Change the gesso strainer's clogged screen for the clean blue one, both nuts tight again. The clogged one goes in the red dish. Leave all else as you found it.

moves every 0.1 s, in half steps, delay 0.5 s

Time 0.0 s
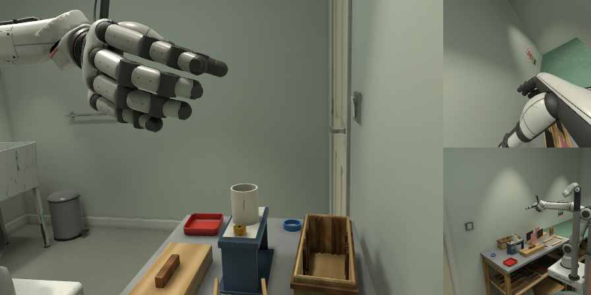C511 R495497357594531486484504401136t521485675i530648677m506649678r482650673l460647646e337491406

hold
Ri499500500m500497500
Ri497500500m500473498r500485502l500497502
Ri494500500m501438479r501441491l502469509
Ri493500499m502424446r502417458l509424494
Rm503446440r503431425l510414454
Rm502478458r502469435l506447436
Rl501487452
Rm500498491r501500492l499502479
Rm500500493r501500497l501501493
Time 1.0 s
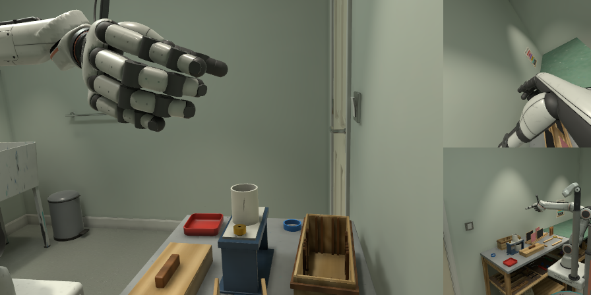C511 R495497357594531486484504401118t521485675i525648677m506599666r483606670l462625654e337491406

R501502506m500500495l501500497
R502506514499498502500i500501500l501500498
R506518528498494506500t500505501
R513536538494490511500i499500500
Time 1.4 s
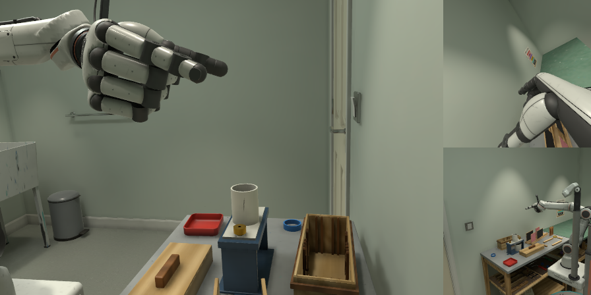C511 R495497357594531486484504401097t521484675i522643678m509562612r485557596l469555591e337491406

R518552548490488515500t500506501i500497500
R520560552489484520500t500507502i500493502m500500499l501500499
R516560551490480523500t500522504i500478504m500500496r500501497l501501497
R511560547490480523500t500504501i500497501m501500500r500501500l500500499
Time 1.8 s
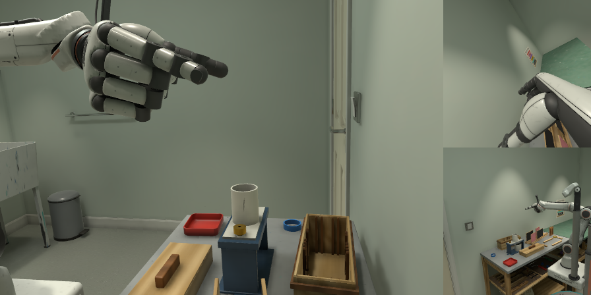C511 R496498359594532487485504401097t521485675i522644678m509562606r486557594l469555586e337491405

R506554543488480521500t500514501i500487501m500500498r500501498l500500498
R502552540490480523500t500489497i500512497m500500502r500500502l500500501
R497548536490480523500t500494497i500507497
R495544532488480521500t500494498i500507498m500500502
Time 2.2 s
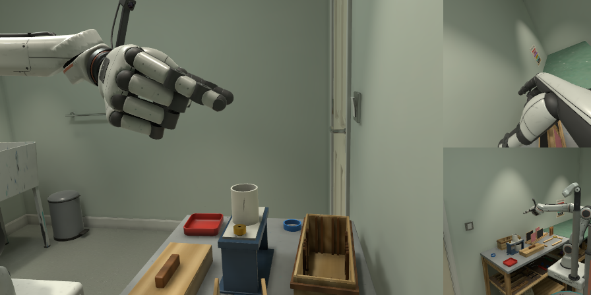C511 R499510370590543493494495400086t522493677i522639679m509562605r486557594l470555585e339490403

R492542532488480521500t500502499i500499499
R491538531490480523500t500505500i500496500
R489538530489480524500t500505500
R486538530489480524500t500506500i500496500
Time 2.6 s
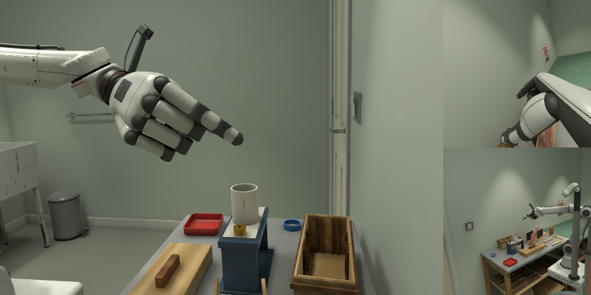C511 R500523380582557501510488401075t522501678i521633680m509562604r486557593l470556584e339490401

R486538530490480523500t500505500i500496500
R488536531490480523500t500505500i500496500
R488536534488480521500t500505500i500496500
R489538537488480521500t500505500i500495500
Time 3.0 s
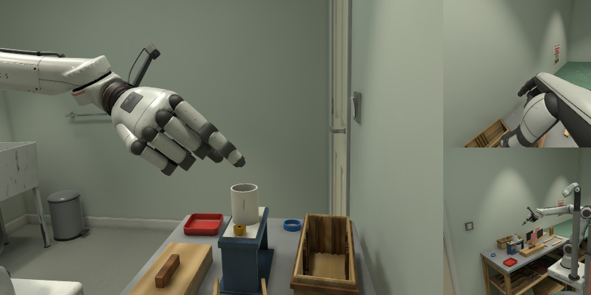C511 R498533388571570507527482405075t522501677i521633678m509562605r486557594l470556584e339490400

R489540540490480523500t500505500
R494540543490480523500t500505500i500496500
R496542548490482523500i500496500
R496544550490482523500t500504500i500495500
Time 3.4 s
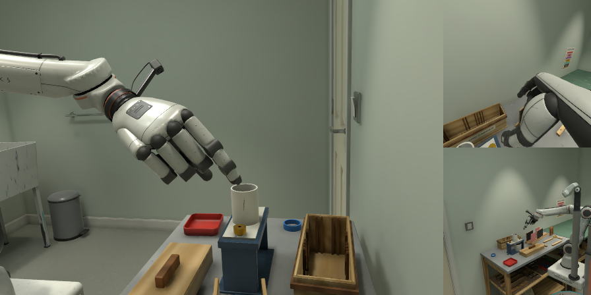C511 R495542395556582509544480412067t522507677i522628678m509562605r486557594l470556584e340490399

R497546549491482521500t500504500i500491500
R500544546491484518500t500504500i500496500
R502536532493488512500t500504500i500495500
R500528516498494506500t500505500i500494500
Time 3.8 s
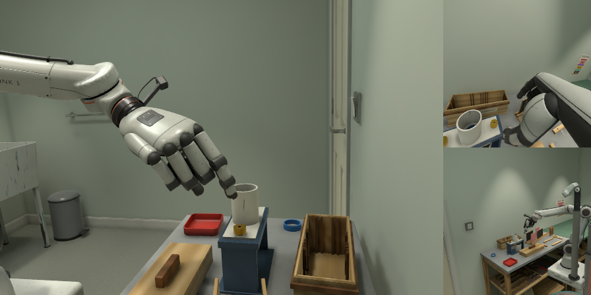C511 R492551404541591509559481422058t522513677i522623678m509562605r486557594l470556584e344488398

R498518503t501520498i502478497m500500497r499500497l500500498
Rt500501500i500499500m500500501r499500500l500500501
Rt499496500m500500501r500500501l500500501
hold
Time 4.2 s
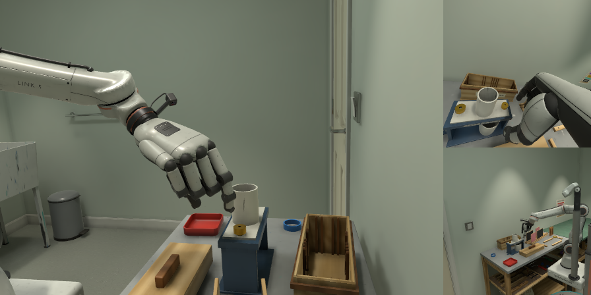C511 R491561414526596505570485431050t522518677i522616678m509562605r486557594l470556584e353486398

hold
hold
hold
hold
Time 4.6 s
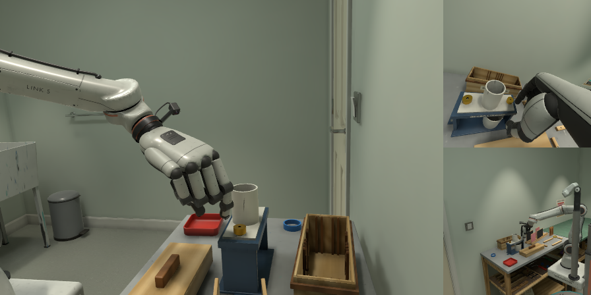C511 R491565415524597505572486432035t522527676i522606678m509562605r486557593l469556584e353486399

hold
R500498497
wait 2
R498500499
R497510498
R498522496
R498532493
R496534492
R497526495
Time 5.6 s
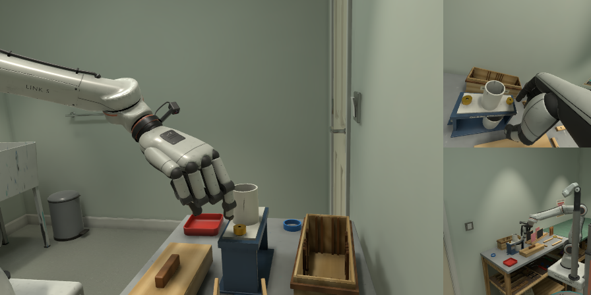C511 R491565415524597505572486432045t521521676i522612678m509562605r486557594l469556585e353486399

R504516495
R534506499
R561500507
R544498538
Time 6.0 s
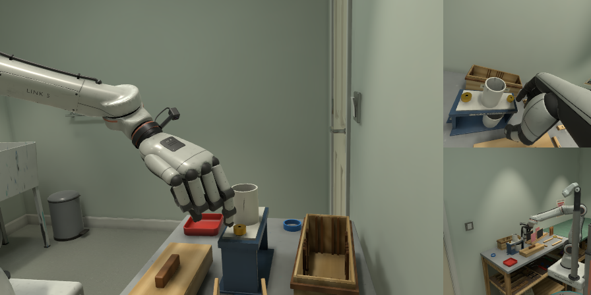C511 R491570414524597505572486432045t521521676i522612678m509562605r486557594l469556585e354486399

R508498567
R454496561i502492500
R419494528i500486499
R440496466i499491499
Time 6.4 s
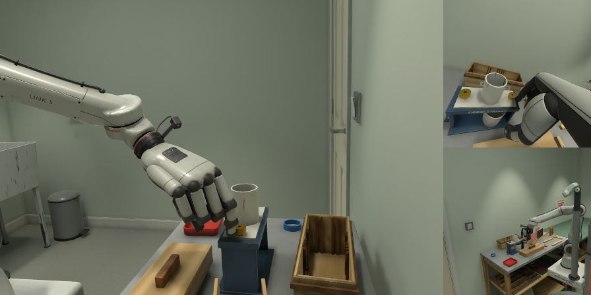C511 R495573414524597505571486431045t521521676i520612678m509562605r486557594l469556585e361485402

R495500422i499499500
R546504439i499502500
R568500485i500503500
R548498536
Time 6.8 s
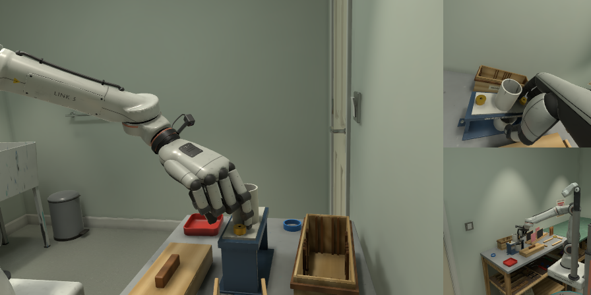C511 R494573424524597505572485432046t521521676i522613678m509562605r486557594l469556585e359485399

R509498569
R453496562i502493501
R418494529i501487500
R440496466i499490500
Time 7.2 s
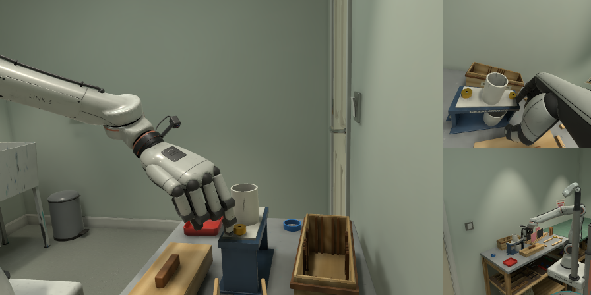C511 R495573414524597506572486432044t521521676i520610677m509562605r486557594l469556585e360485401

R497500423i499498500
R546504442i499502500
R568500485
R548498536
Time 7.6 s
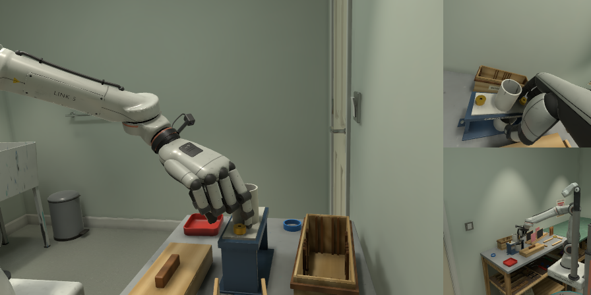C511 R494572424524597505572485432047t521521676i523615678m509562605r486557594l469556585e359485399

R508496570i502499500
R452494564i502494500
R417494531i501488500
R443496465i499491500
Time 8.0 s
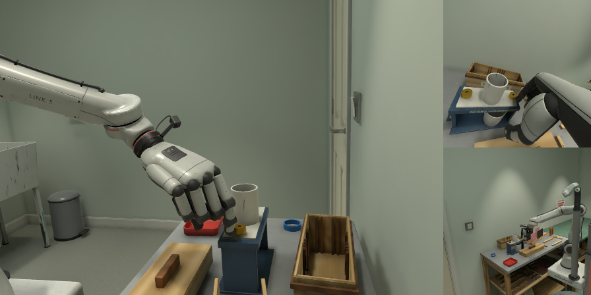C511 R495573413524597506572486432044t521521676i520611678m509562605r486557594l469556585e360485402

R497502423i499498500
R546504439i499501500
R567500487i500503500
R547498537
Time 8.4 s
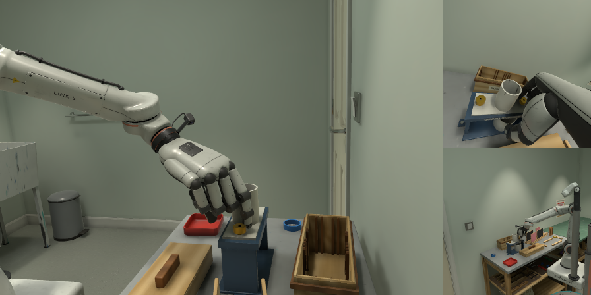C511 R494572424524597505572485432046t521521676i522614678m509562606r486557594l469556585e359485399

R508498570
R453496562
R418494529i501487500
R442496467i499490499
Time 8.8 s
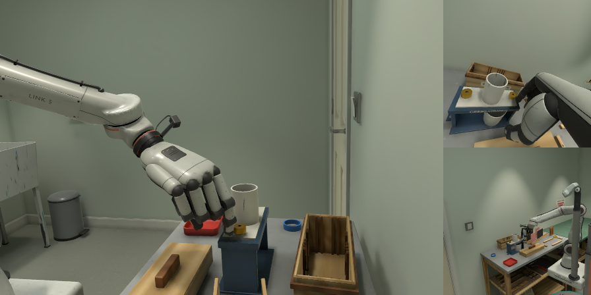C511 R495572413524597506572486432044t521521676i520610678m509562605r486557594l469556585e360485402

R491498424i499497500
R510504439i499502500
R506500477
hold
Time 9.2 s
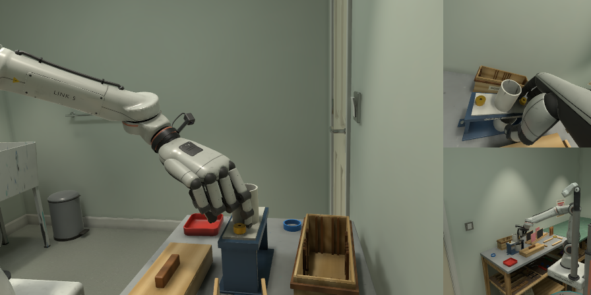C511 R494572424524597505572485432047t521521676i523616678m509562606r486557594l469556585e359485399

hold
R497500500500500500500
hold
hold
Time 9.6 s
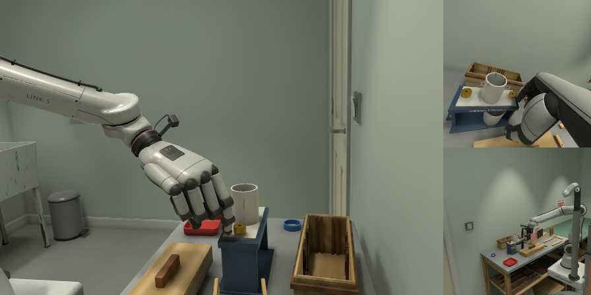C511 R491572413524597506572486432044t521521676i521611678m509562606r486557594l469556585e354486399

R500498500
R506498499
R534500502
R559502509
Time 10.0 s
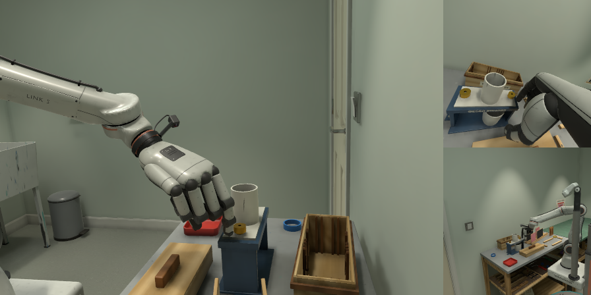C511 R490572414524597506572486432045t521521676i521612678m509562606r486557594l469556585e354486399

R547502537
R511498567
R453494560i502493500
R416494528i501488500
R443496465i500492500
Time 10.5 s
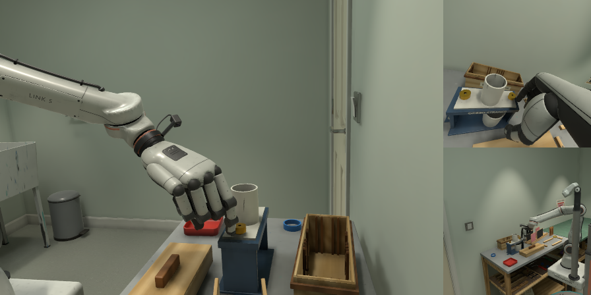C511 R495572414524597506572486431045t521521676i520613678m509562606r486557594l469556585e360485401

R497502423i500499500
R547504438i499502500
R566500484
R548498536
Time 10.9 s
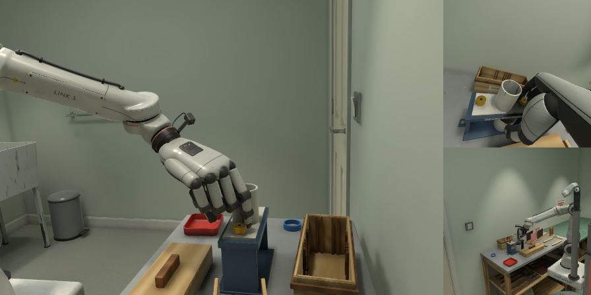C511 R494572424524597505572486432046t521521676i522613678m509562606r486557594l469556585e359485399

R509498569i502499500
R453496562i503494500
R418494529i501488500
R443496465i499491500
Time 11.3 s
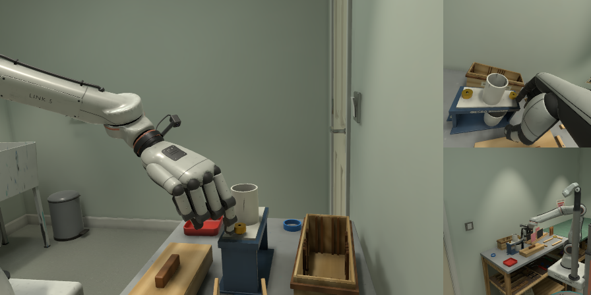C511 R495572413524597506572487432044t521521676i520610678m509562606r486557594l469556585e360485401

R498500425i499498500
R544504441i499502500
R567500487i500503500
R547498537
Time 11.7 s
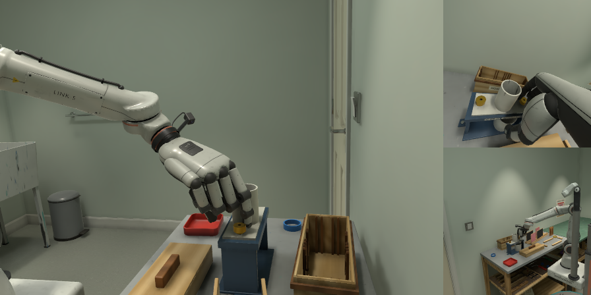C511 R494572424524597505572486432046t521521676i522614678m509562605r486557594l469556585e358485399

R509498569
R453496562
R419496528i500492500
R446496468
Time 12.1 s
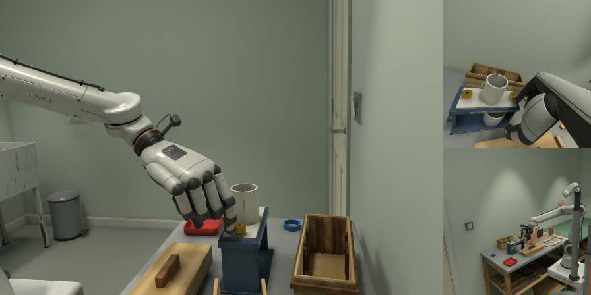C511 R495572413524597506572487432044t521521676i520610678m509562605r486557594l469556585e360485401

R497502423i500499500
R544504441i500501500
R568500482
R549498503
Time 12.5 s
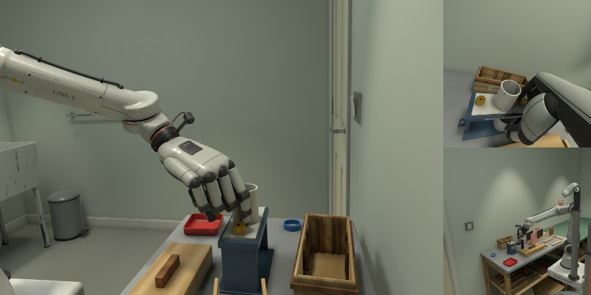C511 R494572424524597505572486432045t521521676i522613678m509562606r486557594l469556585e359485399

R516498505
R499496502
hold
hold
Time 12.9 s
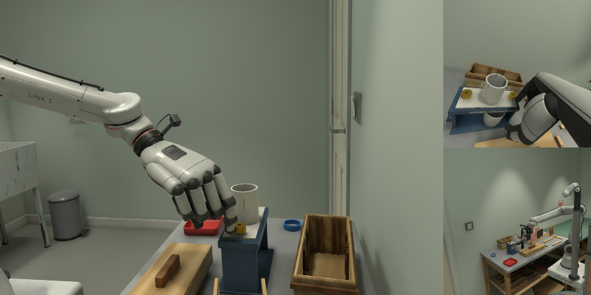C511 R495572413524597506572487432045t521521676i521612678m509562606r486557594l469556585e360485402

hold
R495500535
R488500564
R452498561i500494499
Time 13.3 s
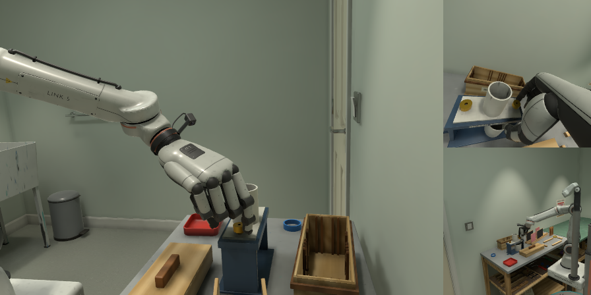C511 R500572414524597506572486432045t521521676i521613678m509562606r486557594l469556585e363485402

R420496526i499491499
R448496466i499496499
R500502423i500500501
R546504439i500502501
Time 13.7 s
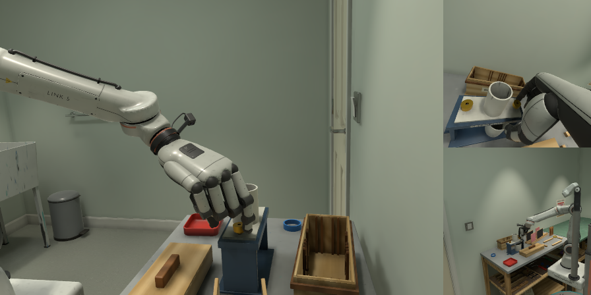C511 R500571419525597506572486432049t521521676i521620678m509562606r486557594l469556585e364484402

R567500487
R550500537
R523498567
R502490552i501494499
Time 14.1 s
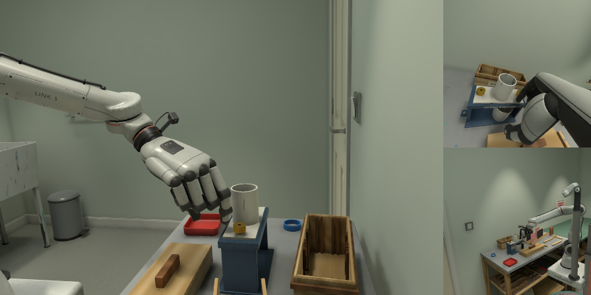C511 R489571419525597505572485432044t521521676i521610677m509562605r486557594l469556585e354486399

R498482519500498500500t500504500i500502499
R509476492499494504500t501508500i501495500m500500499r500500499l501500499
R519478479497488510500t502522497i502480498m500500496r500500496l501500497
R524486473495484516500t500502500i500495500m500500501r499500500l501500500
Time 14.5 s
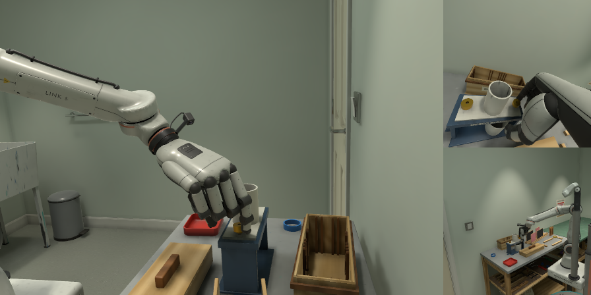C511 R500572419524597506572487432048t521521676i521618678m509562606r486557594l469556585e365484403

R522492472494480518500t499501501i499498501m500500502r500500501
R519496469494480518500t499497501i499501501m500500502
R512498466492480517500t501515497i502482497m500500497r500500497l500500498
R506502464493484515500t500502500i500496500m499500500r499500500l500499500
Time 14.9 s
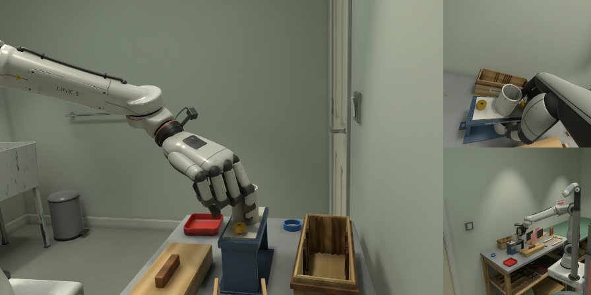C511 R501568422521598505574487434039t522527676i522611678m509562605r486557594l470556584e367484403

R502506466495488509500t500503500i500496500m500500501l500499500
R499512479498494503500t501517496i501484496m500500498r500500498l500500499
R496516492t500501501i499498500m500500501r500500501l500500501
R497512498t501513498i501487497m500500499r500500499l501501499
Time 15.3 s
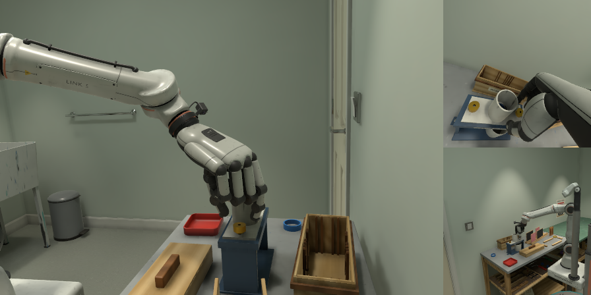C511 R505567416507600503584496446029t521532676i522603678m509562605r486557594l470556584e372484405

Rt499491503i498510503m500500502r500500502l501500501
Rt500492502
R500498500500500500500t499490501i498510502l500500501
Rt500497500i500503500
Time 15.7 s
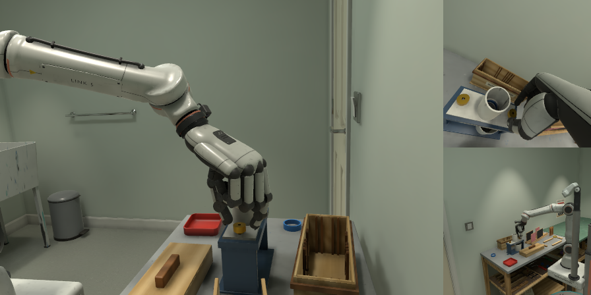C511 R505569410500600500588500453007t522546674i523586675m509562603r486557592l469555583e374484405

R498498499t500501500
hold
hold
R497500500i499500500
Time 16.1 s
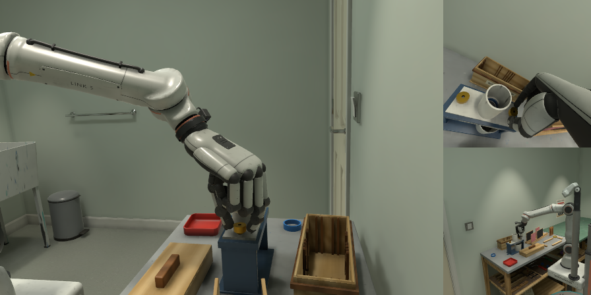C511 R505570410500600500588500452019t521538677i522594678m509562605r486557594l470555584e374484405

R496502502t500504499i499499500
R496502502t500510499i500493500
Rt500512500i501489501
Rt500501500i500499500
Rt500502499i500497499m500500499r500500498l501500499
Rt501507497i501494497m500500495r500500496l501501496
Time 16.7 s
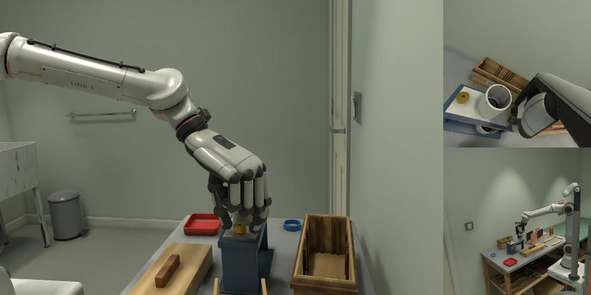C511 R505570410500600500588500452020t521537677i522595678m509562605r486557594l469556584e374484405

Rt501514497i501487497r500500496
Rm500500495r500500496l501501496
Rm500500496r500500496l501501497
Rt500506499i501495499m500500496r500501496l501501497
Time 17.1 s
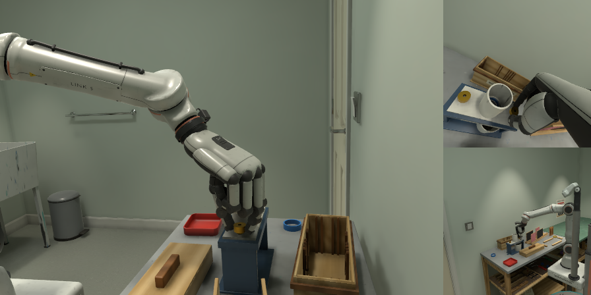C511 R505571410500600500588500453010t521544677i522589678m509562605r486557594l469556584e374484405

R498492499t500504499i501497499m500500496r500501496l500501497
R498484499m500500496r500501496l500501497
R498476499m500500496r500501497l500501497
R497468500m500501497r500502498
